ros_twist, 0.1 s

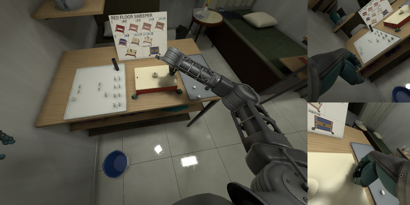R 641 -367 917, 0 1 -100, 51 -86 -1, 20, tips 15 29 124, 24 63 125, 6 64 125, -10 42 56. L 450 407 1080, 1 1 -100, -95 30 -1, 28, tips 15 -25 125, 24 -69 126, 7 -69 126, -10 -40 66. Base. Head -25 61. Camera 219 -27 1445, 43 -20 -88, -42 -91 0

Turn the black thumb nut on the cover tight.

right_twist: {linear: {x: -0.008, y: 0.003, z: -0.001}, angular: {x: 0.01, y: 0.01, z: -0.19}}
right_gripper: {position: 0.004}
right_thumb: {thumb_x: 0.000, thumb_y: 0.000, thumb_z: 0.000}
right_index: {index_x: 0.000, index_y: 0.000, index_z: 0.000}
right_middle: {middle_x: 0.000, middle_y: 0.000, middle_z: 0.000}
right_ring: {ring_x: 0.000, ring_y: 0.000, ring_z: 0.000}
left_twist: {linear: {x: 0.000, y: 0.000, z: 0.000}, angular: {x: 0.00, y: 0.00, z: 0.00}}
left_gripper: {position: 0.029}
left_thumb: {thumb_x: 0.000, thumb_y: 0.000, thumb_z: 0.000}
left_index: {index_x: 0.000, index_y: 0.000, index_z: 0.000}
left_middle: {middle_x: 0.000, middle_y: 0.000, middle_z: 0.000}
left_ring: {ring_x: 0.000, ring_y: 0.000, ring_z: 0.000}
cmd_vel: {linear: {x: 0.000, y: 0.000}, angular: {z: 0.00}}
head: {pan: 0.00, tilt: 0.00}
